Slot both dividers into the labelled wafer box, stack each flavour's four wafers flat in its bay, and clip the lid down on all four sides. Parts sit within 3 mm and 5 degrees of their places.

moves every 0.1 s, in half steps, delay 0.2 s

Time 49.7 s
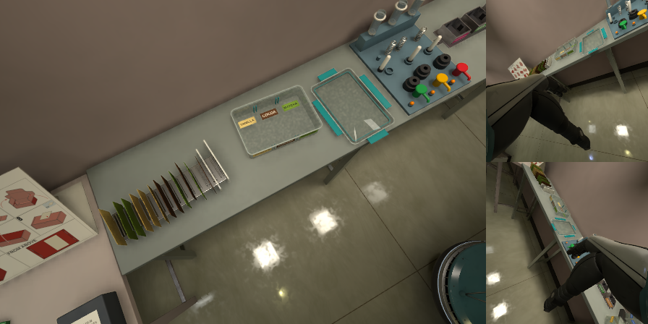C570 R694633310500600500413500550096t515488623i521606624m504606625e772613334 L643643241500600500587500450096t515512623i521394624m504394625e651615159

hold
B501501499
B504504497
B509507495
B514511493
B518514490
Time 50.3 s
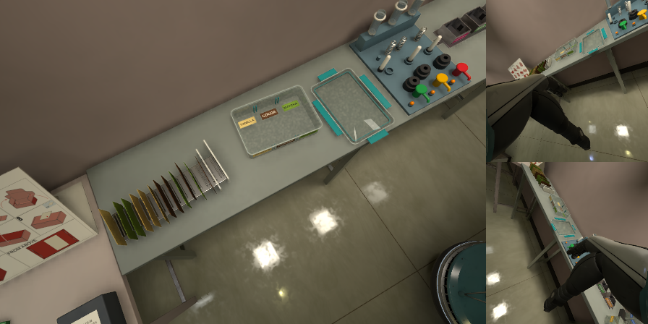C570 R693632310500600500414500551096t515488623i521606624m504606625e771613333 L641643241500600500586500449096t515512623i521394624m504394625e648615159

B522518487
B526521485
B530524483
B534527481
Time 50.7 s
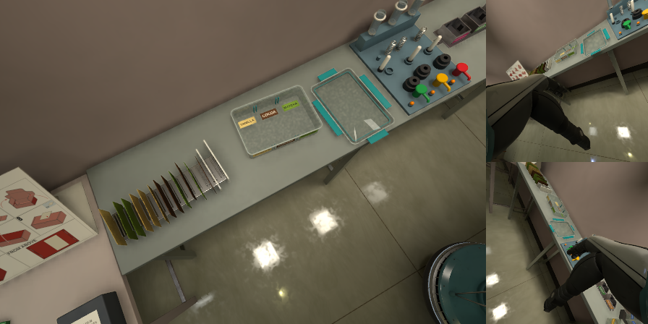C570 R685632310500600500416500554096t515488623i521606624m504606625e764613331 L630643244500600500584500446096t515512623i521394624m504394625e635615161

B537529479
B540532477
B544534475
B547536474
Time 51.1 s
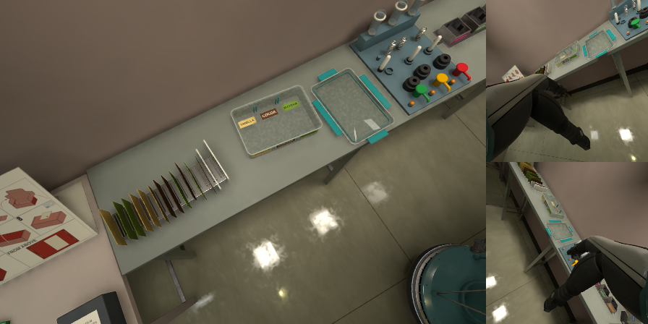C570 R671633312500600500419500559096t515488623i521606624m504606625e751613327 L612643249500600500581500441096t515512623i521394624m504394625e611615167

B549538472
B551540471
B553541470
B555543469
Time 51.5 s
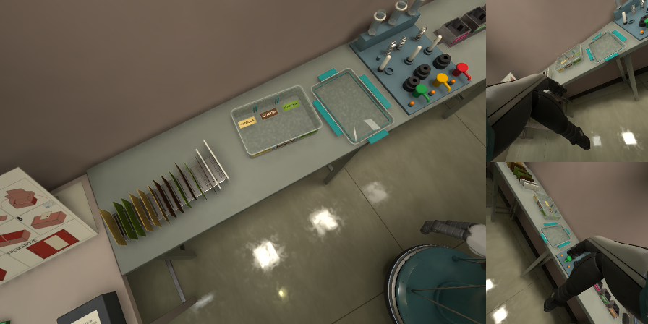C570 R652633316500600500425500566096t515488623i521606624m504606625e734613324 L589643258500600500575500434096t515512623i521394624m504394625e581615176

B556544468
B557544468
B557544468
B557544468
